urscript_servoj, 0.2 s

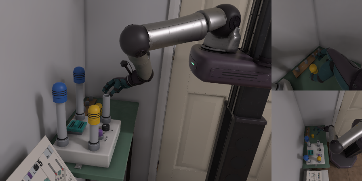R joints -30 102 -46 111 8 -59 126, 515 -158 131, 64 29 -72, 41 -91 0, 57, tips 15 11 124, 24 83 126, 6 83 125, -10 40 66, -21 39 59. Torso joints 842. Base. Camera 295 868 584, 7 -92 -38, -99 -10 8
servoj([-0.5172, 1.7780, -0.8046, 1.9413, 0.1443, -1.0351, 2.1997])
rq_move(104)
set_thumb([0.015, 0.011, 0.124])
set_index([0.024, 0.083, 0.126])
set_middle([0.006, 0.083, 0.125])
set_ring([-0.010, 0.040, 0.066])
set_little([-0.021, 0.039, 0.059])
set_torso([0.842])
set_base([0.000, 0.000, 0.0000])

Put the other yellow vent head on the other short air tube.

servoj([-0.4639, 1.8488, -0.7956, 1.8133, 0.1889, -0.9761, 2.1814])
rq_move(103)
set_torso([0.843])
set_base([0.000, 0.000, 0.0002])
